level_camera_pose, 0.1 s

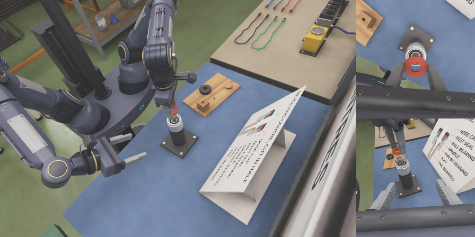R -217 588 347, 71 45 54, 60 0 -80, 80. L -108 602 499, 0 100 1, -20 1 -98, 44. Base. Camera 832, -11 79 60, 99 14 0
R446647337571545554560500420080 L473650375500600501480501402044 B500500500

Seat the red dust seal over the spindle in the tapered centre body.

L473654375500600501480501402037
